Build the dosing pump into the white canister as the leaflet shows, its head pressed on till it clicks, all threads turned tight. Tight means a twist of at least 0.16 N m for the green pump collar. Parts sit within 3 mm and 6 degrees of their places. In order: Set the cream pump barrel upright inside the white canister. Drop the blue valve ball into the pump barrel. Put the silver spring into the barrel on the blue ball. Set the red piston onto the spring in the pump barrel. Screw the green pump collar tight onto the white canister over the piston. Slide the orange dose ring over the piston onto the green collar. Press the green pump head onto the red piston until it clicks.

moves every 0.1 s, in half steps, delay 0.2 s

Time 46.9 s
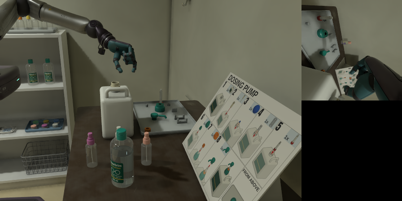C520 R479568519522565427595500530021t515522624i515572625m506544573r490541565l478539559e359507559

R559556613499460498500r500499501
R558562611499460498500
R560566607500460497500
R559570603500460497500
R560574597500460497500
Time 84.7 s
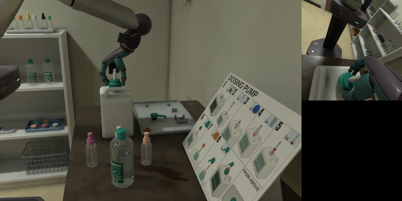C520 R466574494504600494409506540048t514509624i524572625m506571625r490541566l478540559e416487458

R499500498506632491500i500496500m500496500e432440460
R499498498506644491500i500496500m500496500
R499498498509648491500t503503500i500496500m500496500
R499498498509650491500i500496500m500495500
R498498497507652490500i500496500m500495500
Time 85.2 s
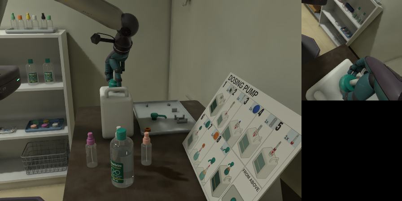C520 R466574494504600493469508595044t512507624i524565625m506565625r490541566l478540559e403476451

R498500497506646491500i500496500m501500500
R495500493504620492500i500495500
R497500492503592493500i500495500m500500499
R499500491503568493500t500508500i499498499m499494498
R501500492502558496500t501517498i498495497m499488496r500500498l501500498
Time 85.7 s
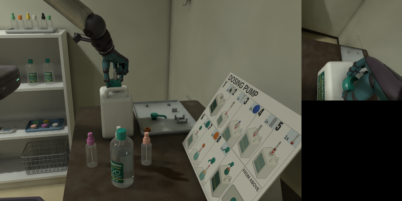C520 R466574494503600494556504583040t515510624i525560626m507568626r490541566l478540559e387464456

R500500490502552496500t501524496i498491496m499484494r500500497
R499500491502552496500t501523496i498489496m499482493l501500497
R497500490499552496500t500521496i498489496r500500497
R496500491499550496500r500500497l500500498
R496500491499550496500m498481493l500500498
